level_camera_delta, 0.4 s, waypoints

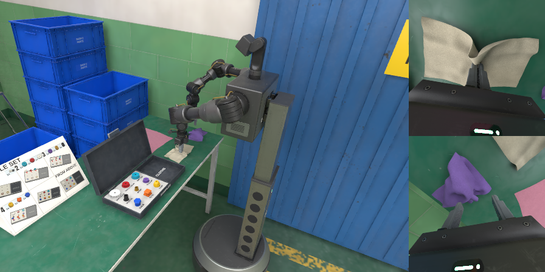R -24 942 1800, 0 100 0, -78 0 -62, 66. L -78 1031 1575, 0 100 0, 46 0 89, 2. Base. Camera 1845, 4 50 87, 100 -8 0

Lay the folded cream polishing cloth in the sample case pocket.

R500500500 L499491499500500500498 B500500500
